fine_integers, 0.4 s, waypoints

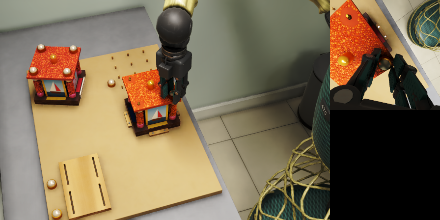R 574 -148 160, 0 1 -100, -76 65 1, 28. Camera 691 693 1077, -7 -64 -76, -99 11 0
57415,-14774,15981,-13095,28555,102,2813

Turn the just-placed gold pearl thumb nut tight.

57451,-14801,16019,-9996,29774,117,1415
